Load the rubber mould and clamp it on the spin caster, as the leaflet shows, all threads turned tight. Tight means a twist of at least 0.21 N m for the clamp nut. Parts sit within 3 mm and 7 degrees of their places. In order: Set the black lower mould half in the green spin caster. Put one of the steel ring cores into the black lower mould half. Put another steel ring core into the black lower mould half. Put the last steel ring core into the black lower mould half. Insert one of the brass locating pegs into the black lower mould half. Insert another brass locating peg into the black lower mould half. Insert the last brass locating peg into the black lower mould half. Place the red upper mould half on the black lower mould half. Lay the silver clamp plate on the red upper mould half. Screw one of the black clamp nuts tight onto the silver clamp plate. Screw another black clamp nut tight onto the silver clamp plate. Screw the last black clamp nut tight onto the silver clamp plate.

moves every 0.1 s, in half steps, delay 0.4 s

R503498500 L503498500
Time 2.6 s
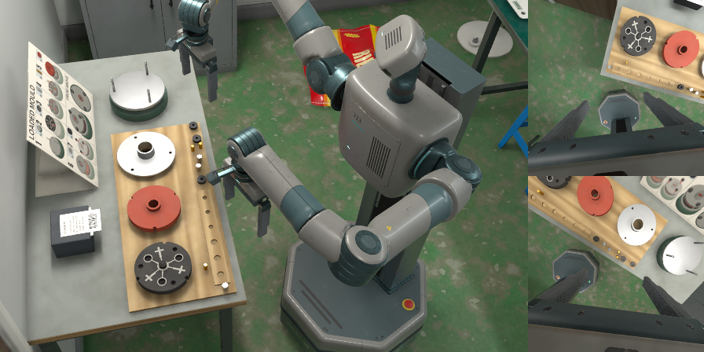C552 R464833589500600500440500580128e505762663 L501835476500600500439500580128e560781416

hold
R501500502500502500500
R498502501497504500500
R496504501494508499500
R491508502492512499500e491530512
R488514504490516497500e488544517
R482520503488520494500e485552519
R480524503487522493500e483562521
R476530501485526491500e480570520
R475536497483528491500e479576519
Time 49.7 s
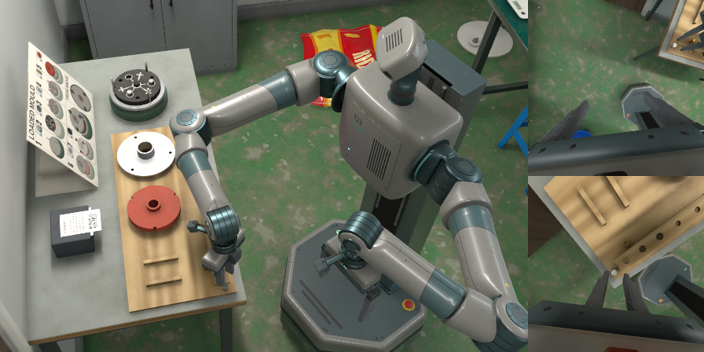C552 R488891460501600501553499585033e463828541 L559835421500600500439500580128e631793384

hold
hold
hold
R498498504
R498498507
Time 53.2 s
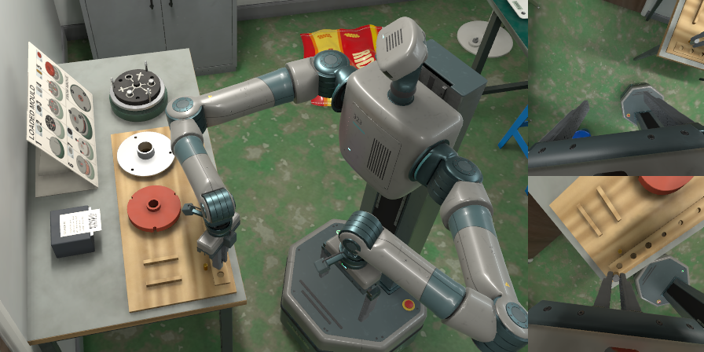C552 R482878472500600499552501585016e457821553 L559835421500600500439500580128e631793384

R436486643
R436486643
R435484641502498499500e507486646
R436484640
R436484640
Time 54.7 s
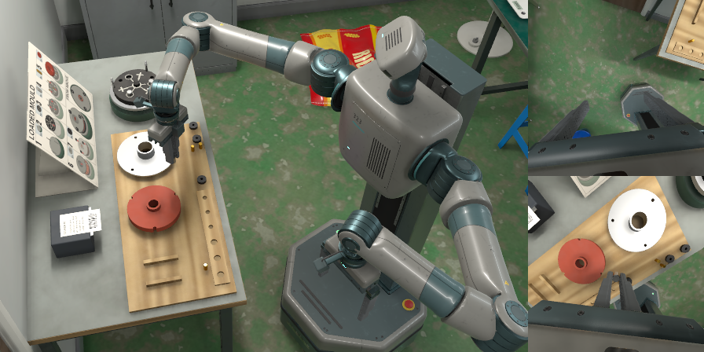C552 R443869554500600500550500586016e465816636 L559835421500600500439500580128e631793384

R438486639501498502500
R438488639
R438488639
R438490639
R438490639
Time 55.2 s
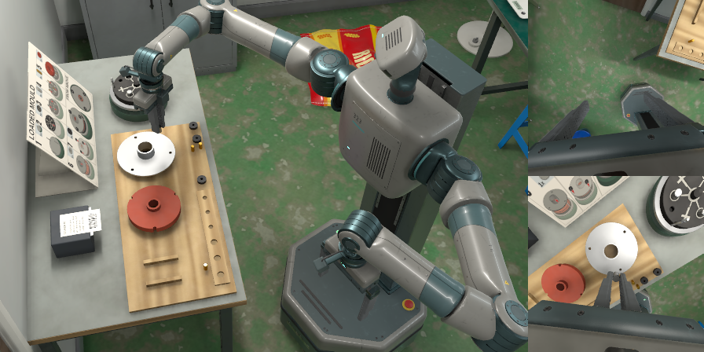C552 R429867582500600500550500587016e475814653 L559835421500600500439500580128e631793384

R438492642
R436494640501498502500
R438494639
R438496639
R438498639
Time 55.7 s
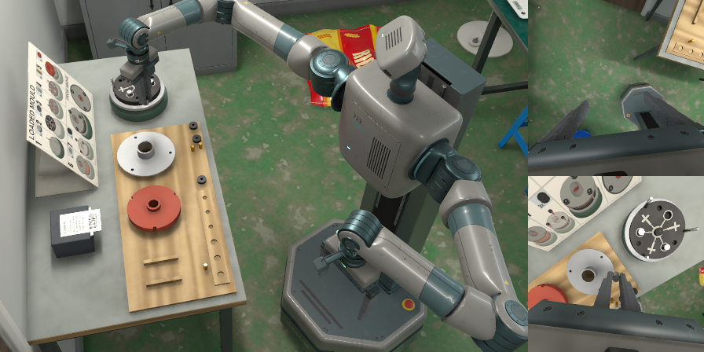C552 R415865613501600499549500587016e483812661 L559835421500600500439500580128e631793384

R440502638
R444512627e478498479
R456540600
R470568569
R484580538
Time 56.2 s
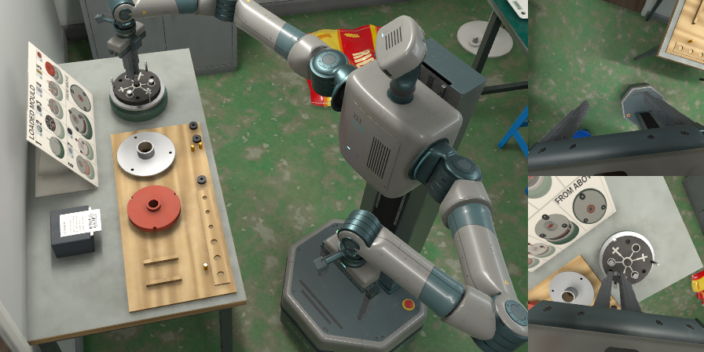C552 R402865640501600499549501587016e484812662 L559835421500600500439500580128e631793384

R493572518
R499548506
hold
hold
hold
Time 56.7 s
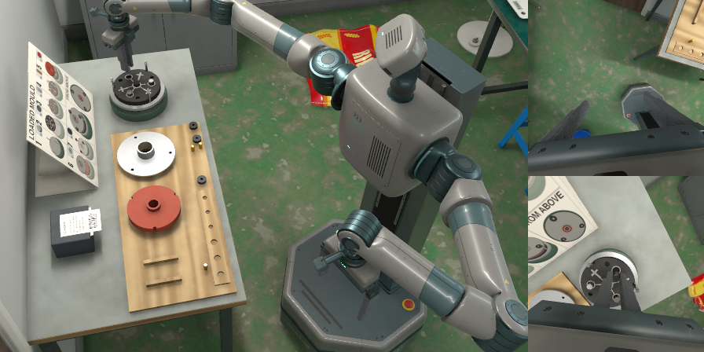C552 R397877652500600500548500587016e482813659 L558835421500600500439500580128e631793384

hold
hold
hold
R504496495
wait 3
R504496499
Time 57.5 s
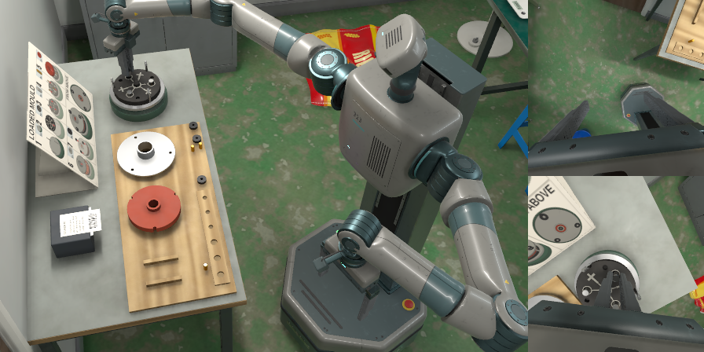C552 R397880652500600500549500587016e482814660 L559835421500600500439500580128e631793384

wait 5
R502498499
R502500499
R502506499
R503512500
R503514500
R503514500
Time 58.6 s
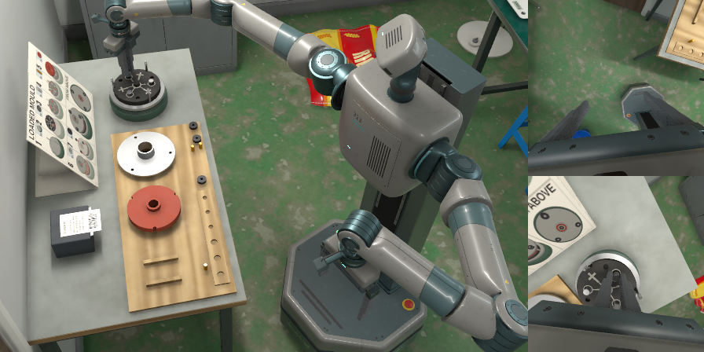C552 R397880651500600500549500587016e482814660 L559835421500600500439500580128e631793384

R502514499
R503512498
hold
hold
hold
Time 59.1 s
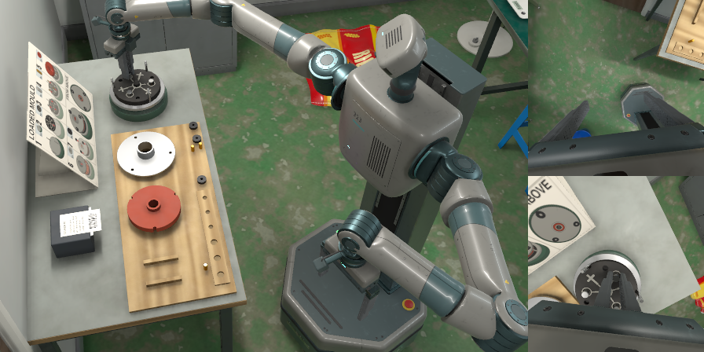C552 R397883651500600500549500587016e482814660 L559835421500600500439500580128e631793384

R503502500
hold
hold
R503498500
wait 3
R503496500
hold
hold
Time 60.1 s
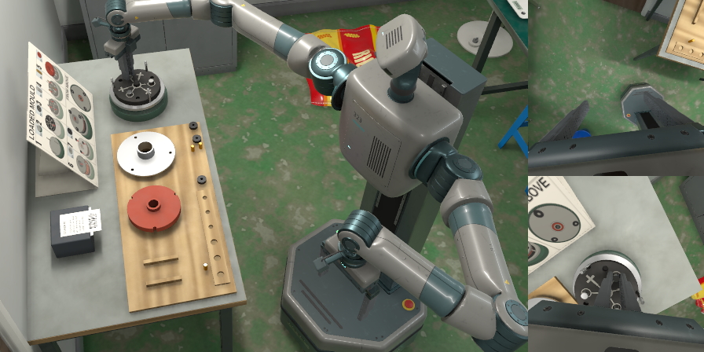C552 R397884651500600500549500587016e482814660 L559835421500600500439500580128e631793384

hold
R503496500500500500510
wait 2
R503498498
R503492498
R503474498
R506448498500498500500
R513420490500494500500
R524406476500486500500
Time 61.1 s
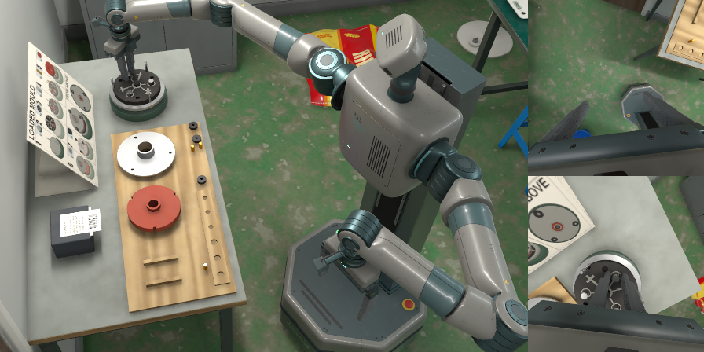C552 R397884651500600500549500587026e482814660 L559835421500600500439500580128e631793384

R548422448500474500500
R571450422500464500500
R591476402500456500500
R601490392500454500500
R606496388499452498500
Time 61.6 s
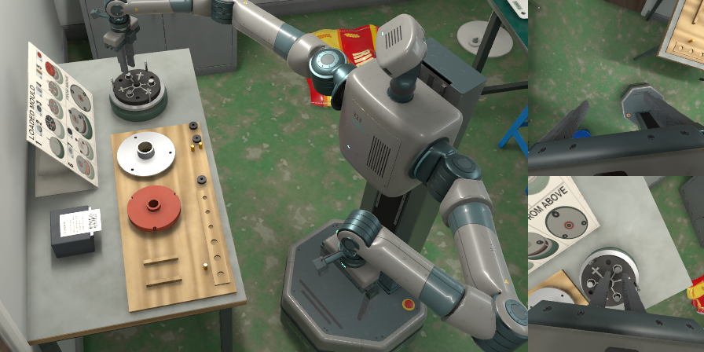C552 R401870647500600500541500591026e484812662 L559835421500600500439500580128e631793384

R608498384499450498500
R608498384498450497500
R608498384498450497500
R608498384498450497500
R608500384499450498500
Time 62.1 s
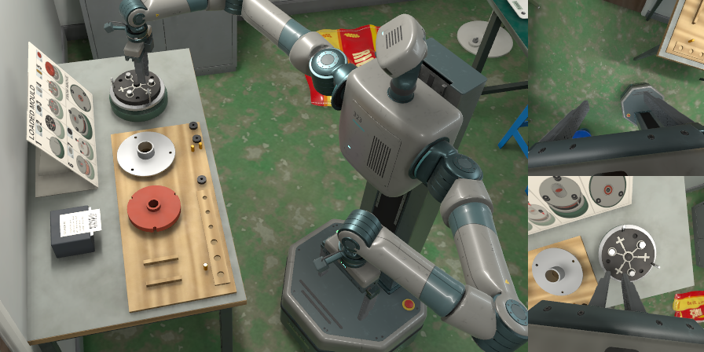C552 R418868628499600501513499599026e492809669 L559835421500600500439500580128e631793384

R606506385499450498500
R604516387499450498500
R599538393498450497500
R589564403498452497500
R571594425498456497500
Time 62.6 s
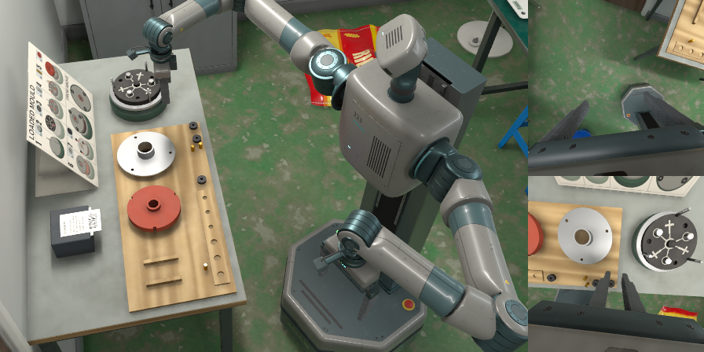C552 R440868603499600501475499597026e493808670 L559835421500600500439500580128e631793384

R550610446499462498500
R530602470499474498500
R516580485
R508548494
R504524499
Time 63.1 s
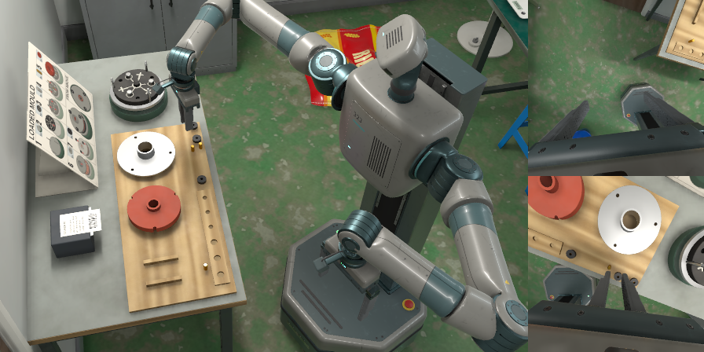C552 R455883587500600501447499585026e488812665 L559835421500600500439500580128e631793384

hold
hold
hold
R503500500
R503510500
